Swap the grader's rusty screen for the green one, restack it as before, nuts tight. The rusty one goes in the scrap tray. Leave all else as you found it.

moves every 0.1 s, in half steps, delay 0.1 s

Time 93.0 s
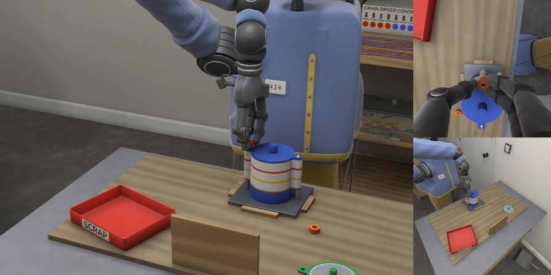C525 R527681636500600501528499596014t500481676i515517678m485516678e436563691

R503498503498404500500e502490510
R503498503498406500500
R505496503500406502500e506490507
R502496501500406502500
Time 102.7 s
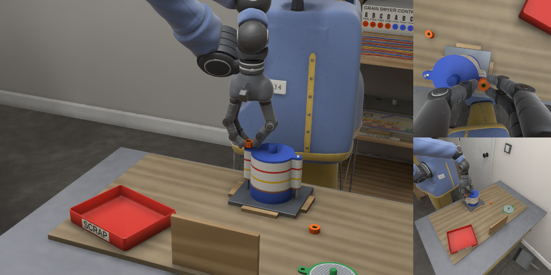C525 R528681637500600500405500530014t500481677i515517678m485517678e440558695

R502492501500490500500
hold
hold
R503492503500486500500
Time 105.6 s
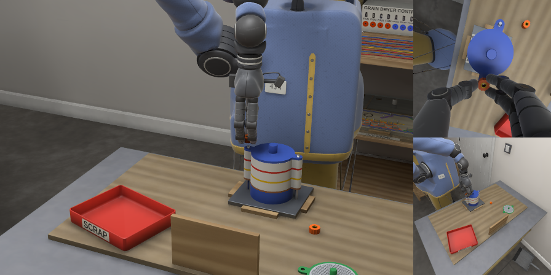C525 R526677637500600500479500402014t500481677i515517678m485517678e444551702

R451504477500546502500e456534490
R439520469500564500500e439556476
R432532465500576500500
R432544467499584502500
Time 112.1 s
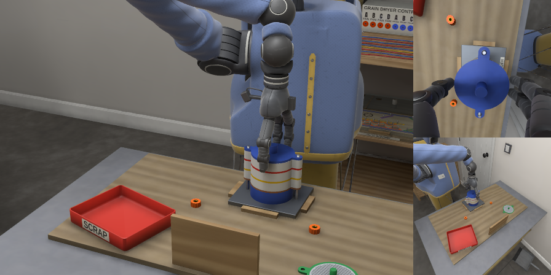C525 R542687630500600500541500591113t500430677i515566678m485566678e444574671

Ri500494500m500494500
Rt500503500i500494501m500494501
Rt500504500i500494501m500494501
Rt500504500i500494500m500494500
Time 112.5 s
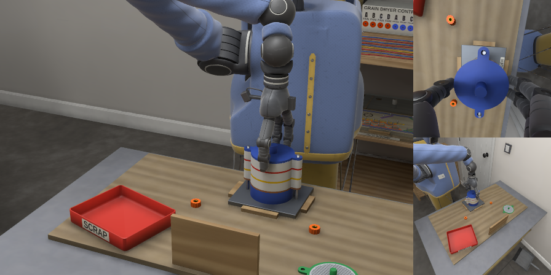C525 R542687630500600500541500591105t500433677i515560678m485560678e444574671

Rt500503500i500498500m500498500
Rt500509501i500494500m500494500
Rt500515501i500489500m500489500
Rt500516501i500488500m500488500
Rt500517500i500485500m500485500
Rt500517500
R502490501
R502478501
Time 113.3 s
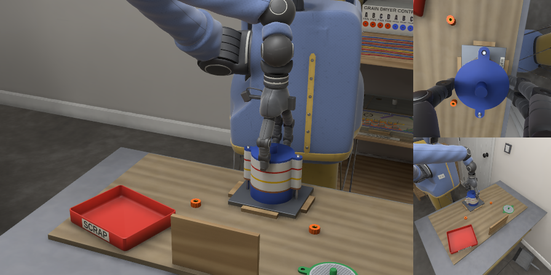C525 R542687630500600500541500591101t500435677i515559678m485559678e444574671

R502454501e497480521
R504434501e503470530
R518424496e516466525
R536424487e541448527
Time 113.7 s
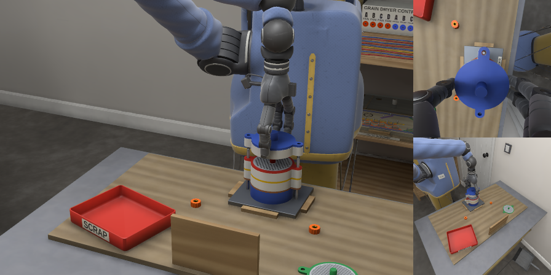C525 R543677630500600500541500591101t500435677i515559678m485559678e444570676

R562440477e572440516
R587462469e587460487
R596492463e587490459
R595514461e584508447
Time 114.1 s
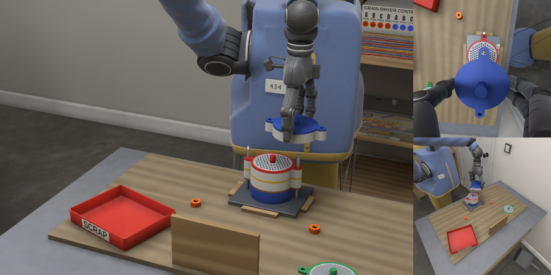C525 R560666623499600500541500591101t500435677i515559678m485559678e464558675

R588534464e575520443
R585550467500500498500e572528440
R575564472e564538439
R566576476e553546440
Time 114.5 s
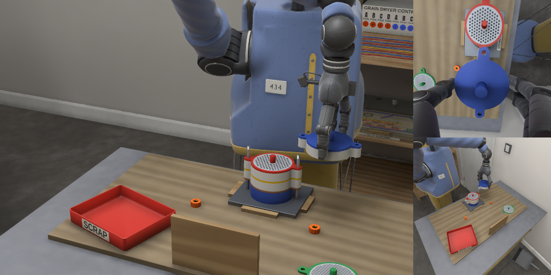C525 R576675616499600501541500591101t500435677i515559678m485559678e478561665

R553588481e543552440
R542596486e535556442
R531596491e524558447
R521596495e517560451
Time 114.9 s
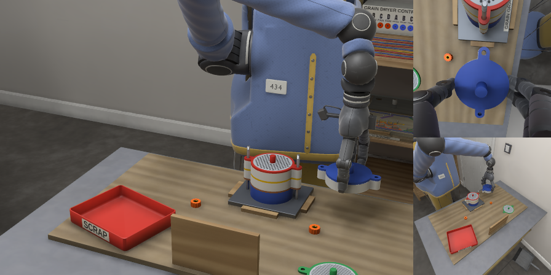C525 R587695611499600501541500591101t500435677i515559678m485559678e490571653

R512584497e509552461
R504564501
R501540504
R500520502
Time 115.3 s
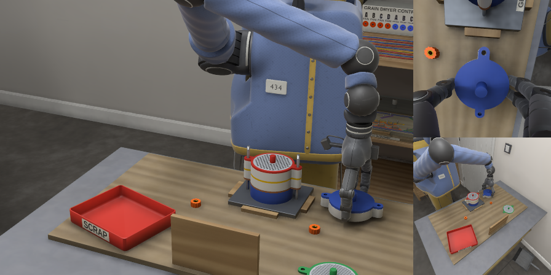C525 R589712611500600500541500591101t500435677i515559678m485559678e493582645

R502508501
hold
hold
Rt500513500i500489500m500489500
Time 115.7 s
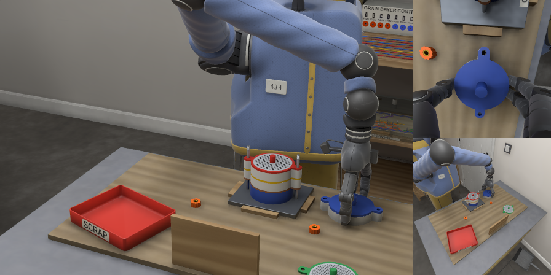C525 R589714611500600500541500591102t500434677i515559678m485559678e494584643

R502502501t500504500i500496500m500496500
Rt500499500i500501500m500501500
Rt500498500i500502500m500502500
Rt500497500i500504500m500504500
R500500502t500496500i500504500m500504500
Rt500492500i500511500m500511500
Rt500495500
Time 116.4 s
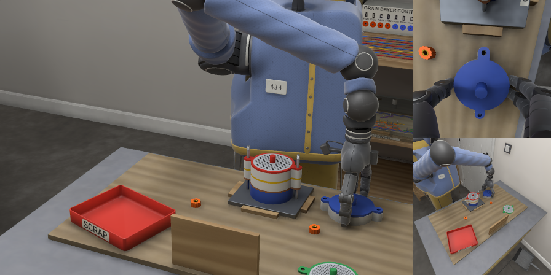C525 R589714611500600500541500591111t500430677i515563678m485563678e493584643

hold
Rt500501500
R502494501
R502482501
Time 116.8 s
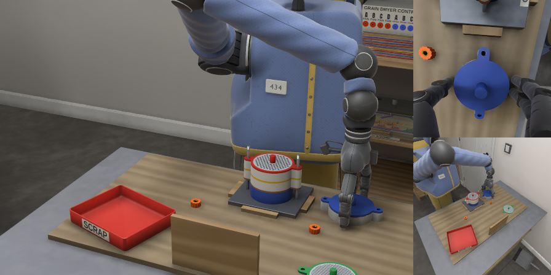C525 R589714611500600500541500591122t500427677i515572678m485571678e493584643

R497466503
R482450511
R462442520e457464533
R439440527e436462542
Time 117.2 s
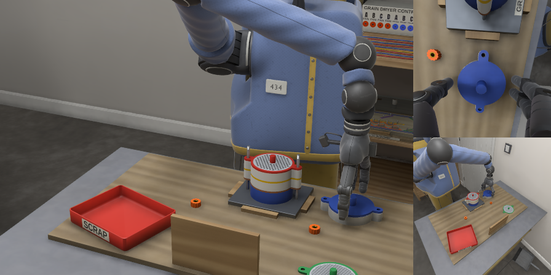C525 R586706612500600500541500591122t500427677i515572678m485571678e487578648

R422444535e421468546
R412450538e413472550
R410456538e412476552
R411462540e412482554
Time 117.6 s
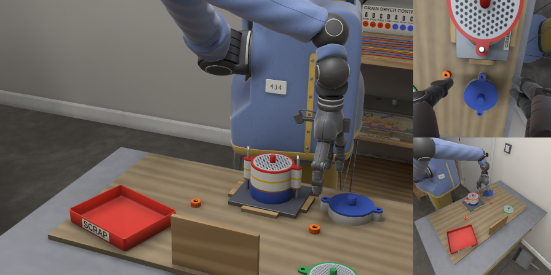C525 R568694619501600499541500591122t500427677i515572678m485571678e468571660

R411468540e414488554
R411478540e416494553
R420492536e428502544
R446512523
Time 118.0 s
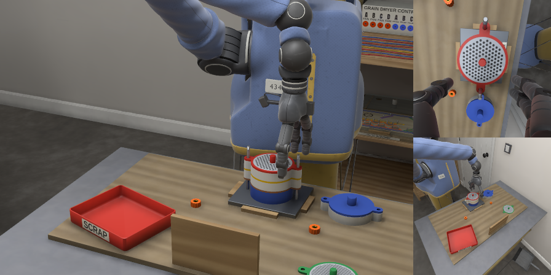C525 R548689628501600499541500591122t500427677i515572678m485571678e449569672

R472524513
R491526506
R500518502
R502508501
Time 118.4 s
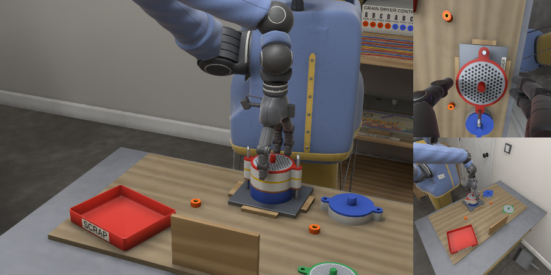C525 R542693630500600500541500591122t500427677i515572678m485571678e446572672

hold
hold
hold
Rt500506500i500496500m500495500
hold
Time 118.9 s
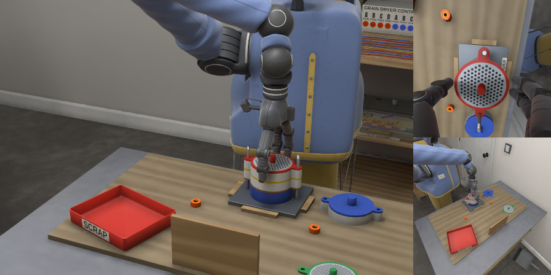C525 R542694630500600500541500591121t500428677i515571678m485571678e446572671

Ri500496500
Ri500495500m500495500
Rm500495500
Rt500501500i500495500m500495500
Rt500503500i500495500m500495500
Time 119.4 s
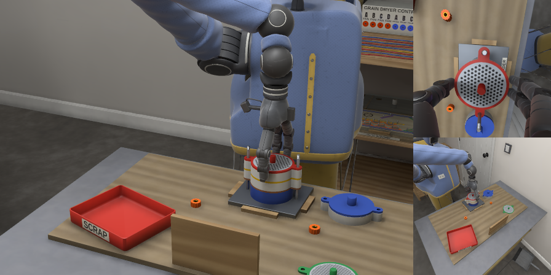C525 R542694630500600500541500591110t500433677i515565678m485564678e446572671

Rt500504500i500495500m500495500
Rt500504500i500495500m500495500
Rt500499500i500499500m500499500
Rt500505500i500496500m500496500
Rt500512500i500492500m500491500
Rt500517500i500488500m500488500
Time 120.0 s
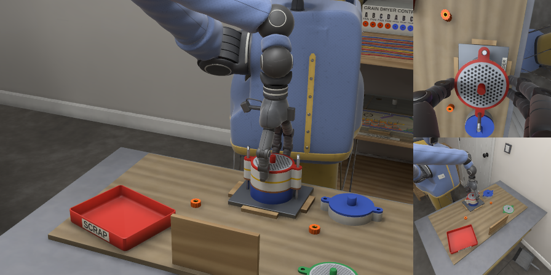C525 R542694630500600500541500591104t500434676i515561678m485560678e446572671

Rm500488500
R501496504t500518500i500486500m500485500
R501492504
R502484501
R502462501m500486500
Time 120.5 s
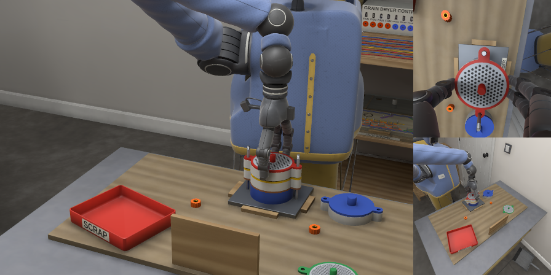C525 R542693631500600500541500591101t500436676i515560678m485559678e446572672

R502442501e499472529
R502428501e503466536
R500420502e499468537
R488420509e488470546
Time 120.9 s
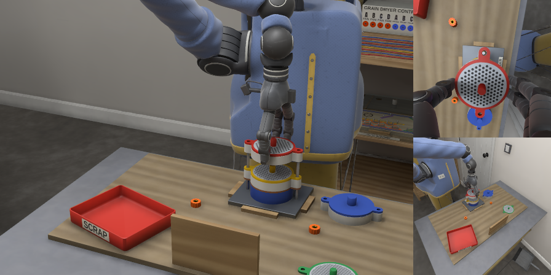C525 R542681631500600500541500591101t500436676i515560678m485559678e446566677

R469424518
R443440528
R423464539e436500567
R410490544500500502500e426512567
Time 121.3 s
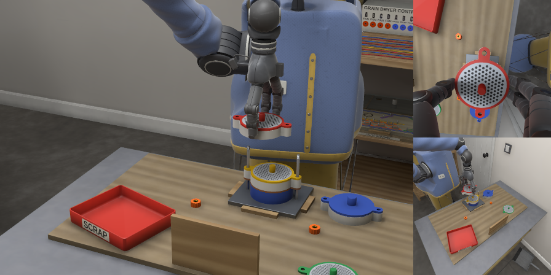C525 R532667635501600500541500591101t500436676i515560678m485559678e440561690

R410512546e424526559
R416534543e425536549
R421552540e429544538
R430566535e434550526
